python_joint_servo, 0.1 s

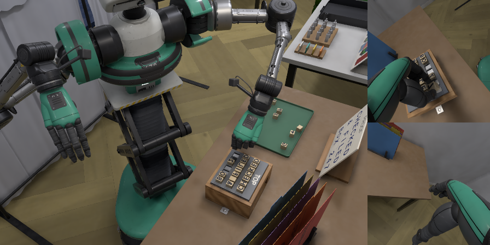R joints 24 70 23 139 80 -106 41, 352 -302 365, 0 0 -100, 100 0 0, 96, tips 15 -12 123, 21 106 124, 4 106 125, -13 107 122, -28 104 102. L joints 96 65 -102 115 101 -52 -15, 415 154 141, -19 4 -98, -47 87 13, 3, tips 15 -35 124, 16 -60 125, 7 -45 63, -10 -43 56, -22 -42 51. Torso joints 269. Base. Camera 983 -316 954, -64 31 -70, 48 88 -5
right.servo_j([0.423, 1.226, 0.401, 2.429, 1.391, -1.855, 0.710])
right.gripper.move(0.096)
right.move_thumb(0.015, -0.012, 0.123)
right.move_index(0.021, 0.106, 0.124)
right.move_middle(0.004, 0.106, 0.125)
right.move_ring(-0.013, 0.107, 0.122)
right.move_little(-0.028, 0.104, 0.102)
left.servo_j([1.675, 1.142, -1.772, 2.010, 1.764, -0.916, -0.253])
left.gripper.move(0.003)
left.move_thumb(0.015, -0.035, 0.124)
left.move_index(0.016, -0.060, 0.125)
left.move_middle(0.007, -0.045, 0.063)
left.move_ring(-0.010, -0.043, 0.056)
left.move_little(-0.022, -0.042, 0.051)
torso.move(0.269)
base.move(0.000, 0.000, 0.000)

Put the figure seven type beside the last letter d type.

right.servo_j([0.423, 1.225, 0.402, 2.429, 1.392, -1.855, 0.710])
left.servo_j([1.647, 1.127, -1.781, 1.993, 1.743, -0.879, -0.252])
left.gripper.move(0.000)
left.move_thumb(0.016, -0.047, 0.119)
left.move_index(0.018, -0.048, 0.121)
left.move_middle(0.006, -0.045, 0.063)
